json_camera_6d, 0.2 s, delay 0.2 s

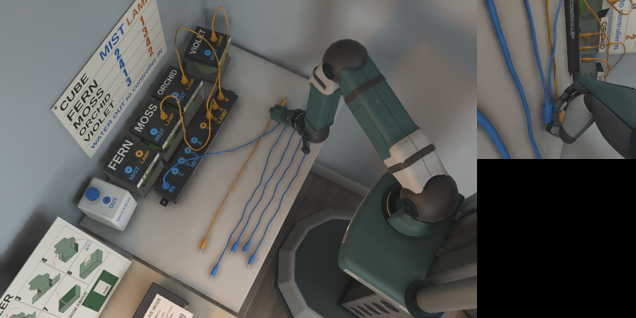R 156 -163 1528, 18 -29 94, -95 -30 9, 2, tips 17 32 107, 19 56 108, 7 44 68. Base. Camera 1361, 2 -37 -93
{"arm": {"position": [0.156, -0.163, 1.528], "rotation": [-0.259, 0.910, 0.325, -0.949, -0.302, 0.089], "gripper": 0.002, "thumb": [0.017, 0.032, 0.107], "index": [0.019, 0.056, 0.108], "middle": [0.007, 0.044, 0.068]}, "base": [0.000, 0.000, 0.000]}

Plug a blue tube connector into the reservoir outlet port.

{"arm": {"position": [0.157, -0.163, 1.528], "rotation": [-0.255, 0.911, 0.325, -0.950, -0.299, 0.093], "gripper": 0.000, "thumb": [0.020, 0.048, 0.097], "index": [0.022, 0.039, 0.098], "middle": [0.007, 0.044, 0.064]}, "base": [0.000, 0.000, 0.001]}
